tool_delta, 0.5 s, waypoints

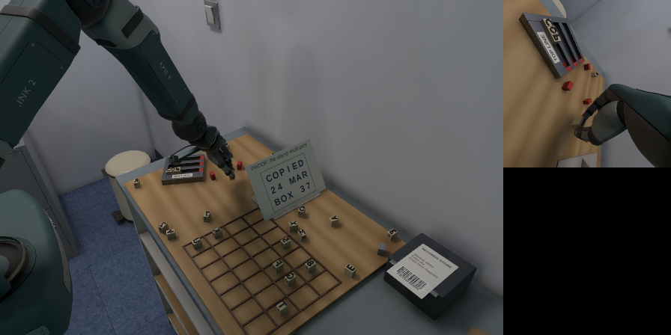R -94 584 808, 43 90 -7, -5 10 99, 8, tips 15 29 124, 15 61 126, 6 43 72. Base. Camera 655, -4 58 81, 100 6 0

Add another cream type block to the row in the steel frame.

R599559439504516487497t500502500i500498500m500500500 B500500500
